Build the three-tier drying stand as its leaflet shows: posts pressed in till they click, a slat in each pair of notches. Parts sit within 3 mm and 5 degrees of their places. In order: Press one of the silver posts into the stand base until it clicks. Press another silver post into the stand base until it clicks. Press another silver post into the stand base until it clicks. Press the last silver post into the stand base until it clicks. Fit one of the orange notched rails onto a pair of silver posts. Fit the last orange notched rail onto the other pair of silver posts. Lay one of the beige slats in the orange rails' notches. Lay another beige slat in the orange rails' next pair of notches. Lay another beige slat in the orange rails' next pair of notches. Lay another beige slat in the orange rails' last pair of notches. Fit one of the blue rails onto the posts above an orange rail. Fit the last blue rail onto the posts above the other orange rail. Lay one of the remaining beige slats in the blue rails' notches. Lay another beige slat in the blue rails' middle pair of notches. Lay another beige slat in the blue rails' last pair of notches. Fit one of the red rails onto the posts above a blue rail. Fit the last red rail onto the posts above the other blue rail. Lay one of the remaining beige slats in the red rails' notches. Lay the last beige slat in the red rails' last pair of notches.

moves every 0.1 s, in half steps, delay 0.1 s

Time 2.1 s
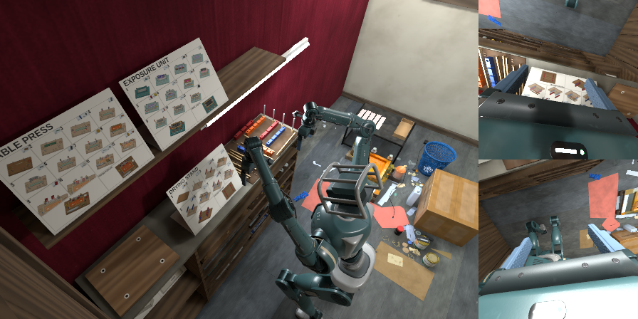C548 R583776533500600501561499579110e653748529 L511778479500600501440501420110e538746412

hold
R500496500 L500496500
R500488500e500488500 L500488500e500488500
R500474500e500474500 L500476500e500472500
R500462500e500462500 L500462500e500460500
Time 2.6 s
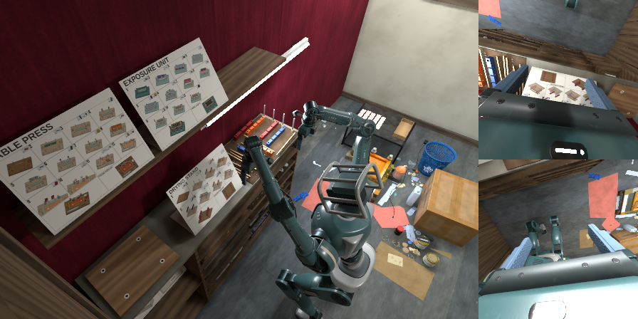C548 R583774533500600501561499579110e653748529 L511776479500600501440501420110e538746412

R500454500e499456498 L500452500e500458503
R500448500e496454498 L500448500e501458504
R500452500e497456500 L500454500e500458503
R500454500e498458501 L500454500e501458502
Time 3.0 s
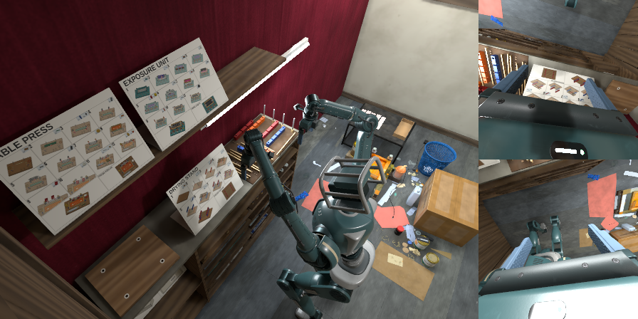C548 R583764533500600501561500579110e653739529 L511766478500600501440501420110e538737412

R500460500e500458500 L500458500e500458500
R500460500e500458500 L500460500e500458500
R500458500e500458500 L500458500e500458500
R500456500e500458500 L500456500e500458500
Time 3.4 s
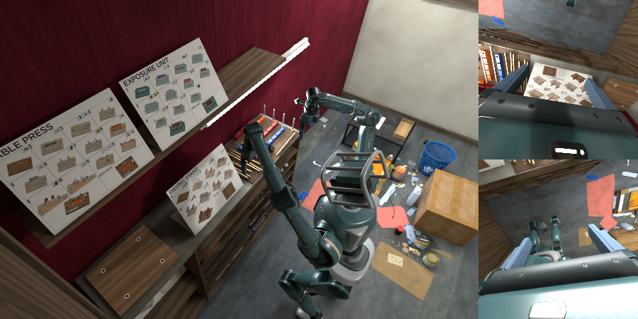C548 R583755533500600501561500579110e653730529 L511757478500600501440501420110e538728413

R500458500e500458500 L500456500e500458500
R500458500e500458500 L500458500e500456500
R500460500e501458502 L500462500e499458498
R500460500e501458502 L500460500e499458498
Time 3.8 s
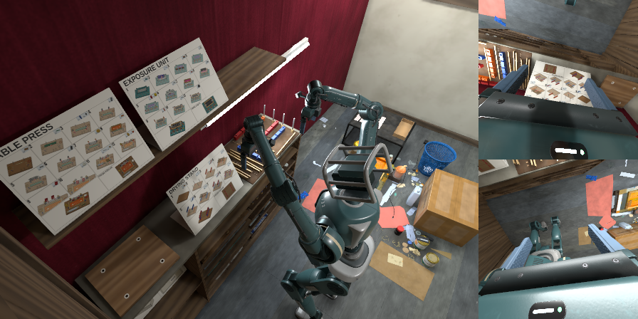C548 R583746533500600501561499579110e653721529 L511748478500600501440501420110e538719413

R500460500e500458500 L500458500e500456500
R500458500e500456500 L500456500e500456500
R500460500e503456500 L500462500e499456498
R500470500e504460502 L500472500e498458494
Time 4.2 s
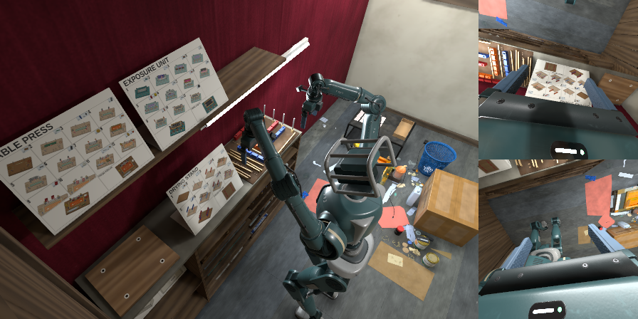C548 R583737533500600501561499579110e653712529 L511739478500600501440501420110e538710413

R500484500e504478502 L500484500e499474496
hold
hold
L501514504500496503496e492504493
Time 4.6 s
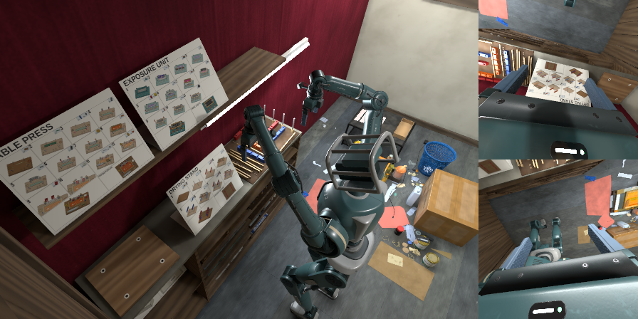C548 R583735533500600501561500579110e653706529 L511736478500600501440501420110e538704412

L503530508502492506486e485506487
L505554514503486510500e477510483
L506574521504478515484e481508485
R500500500 L508598527505472519500e478510491
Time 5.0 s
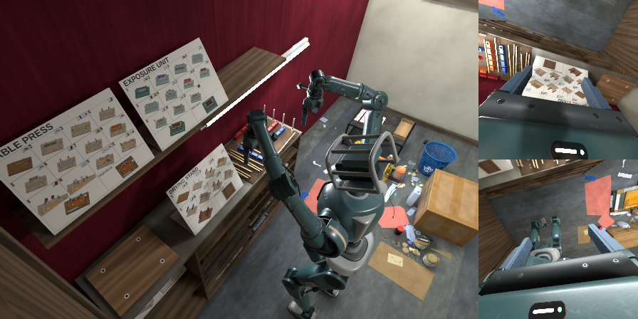C548 R583734533500600501561499579110e653707529 L512745481494600502447498415091e535706410

L510612530506468521481e485512504
L510618533507468522500e488516517
L510620533507468522481
L510620533507466522500
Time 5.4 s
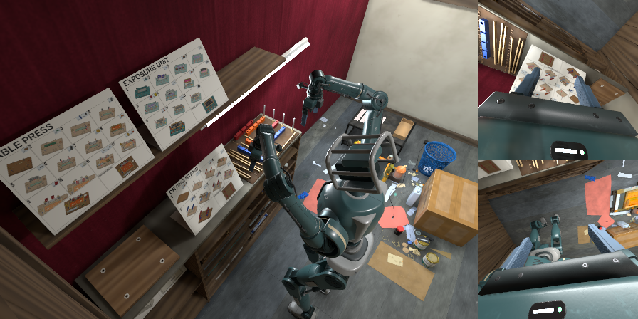C548 R583734533500600501561499579110e653707529 L514768487478598503468495405063e532708410

L510618530507466522481e508520560
L510616530507466522500e502534569
L510614530507468522486e502544574
L510600525506472521500e505544569
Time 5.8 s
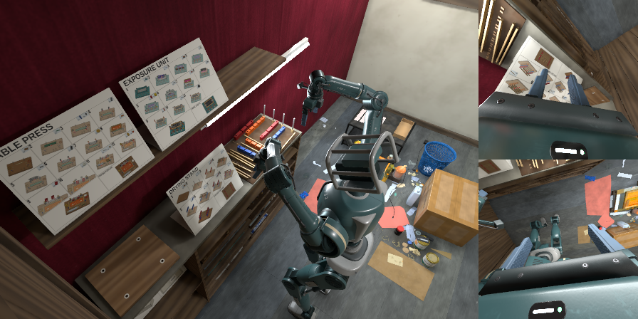C548 R583734533500600501561499579110e653707529 L516794494462593499493496400036e533713423

L509582521505476516496e501546560
L507558515504482512500e499538541
L505536509503490508500e495530524
L501516504502496503500e495516509
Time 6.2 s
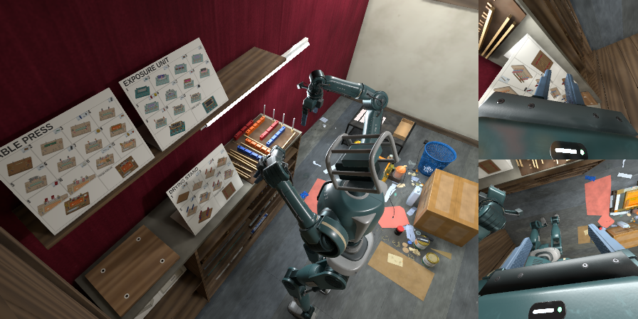C548 R583734533500600501561499579110e653706529 L518809498453588495508499400027e533722436

hold
hold
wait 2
B501498499
B504495497
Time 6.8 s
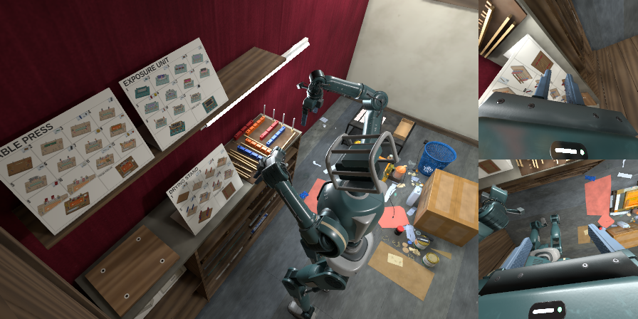C548 R583734533500600501561499579110e653707529 L518811498452588496509500400027e533724437

B507491495
B510488494
B513485492
B516481490
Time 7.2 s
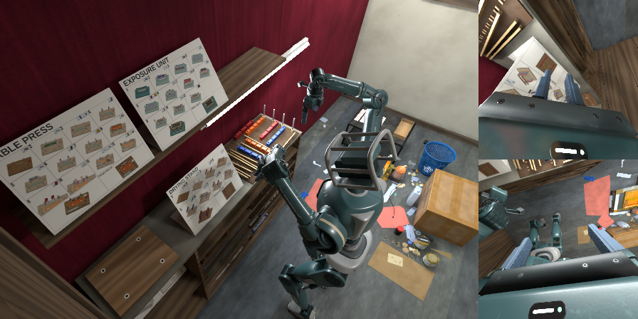C548 R585734538500600501562499579110e654707533 L519811504452588496508500400027e533724442

B518478488
B520475486
B523472484
B525469483
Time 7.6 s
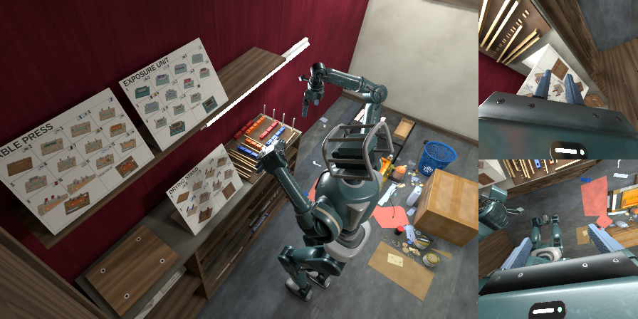C548 R588734551500600501564499576110e657707543 L521811519452588498505500400027e533724457

B526467483
B528465481
B529464480
B531462479
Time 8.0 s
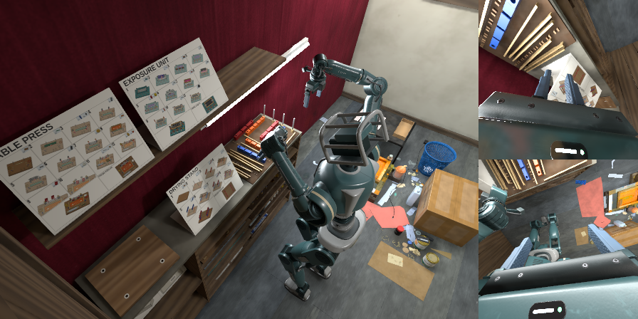C548 R594734570500600501568499573110e663707559 L525811541452588500500500400027e534724479

B531461479
B532460478
B532459478
B532459478
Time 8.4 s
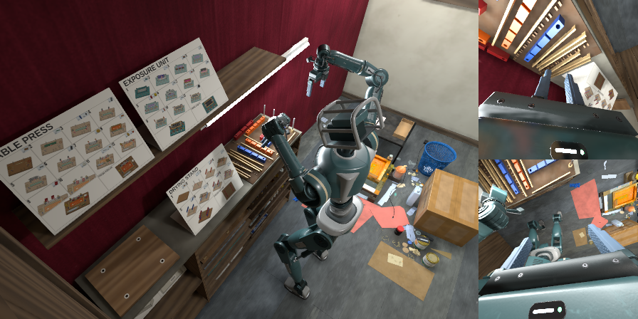C548 R602734593500600501573499569110e671707577 L532811569452588503493500400027e537724506

B532459478
B532460478
B532461479
B531461479
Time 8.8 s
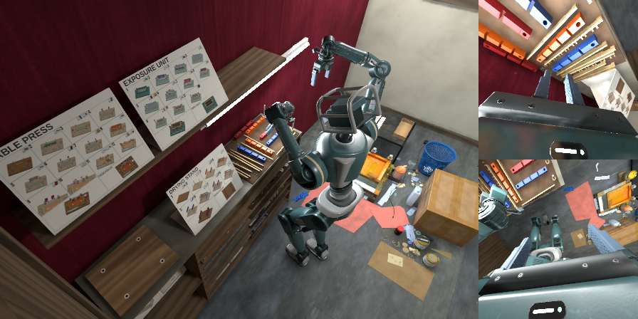C548 R613734616500600501577500564110e680707596 L541811596453588506487500401027e542724533

B530463480
L501500498 B528465481
B526467482
B525469483
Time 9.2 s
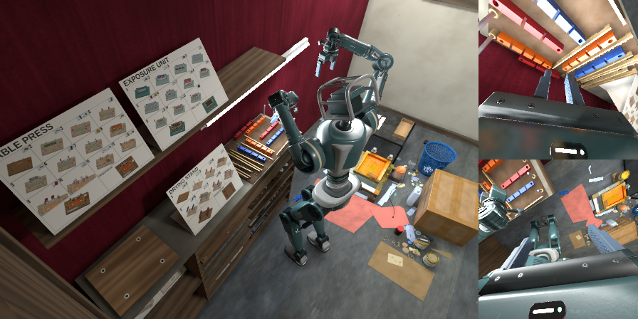C548 R624735636500600500581500559110e689707612 L551811621453588509481500402027e548724558

B523472485
B521475486
B518478488
B515481490
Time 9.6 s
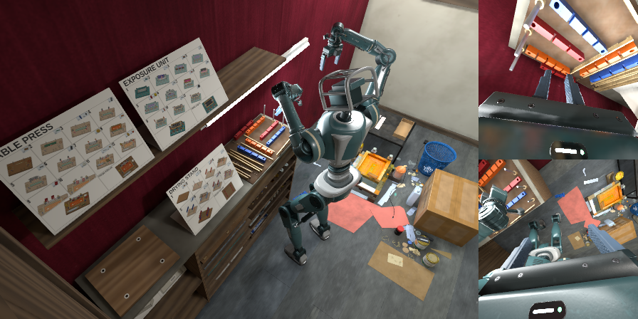C548 R633735652500600500583500555110e697707625 L559811640454588511476500403027e553724577

B513484492
B510487493
B507491495
B504495497
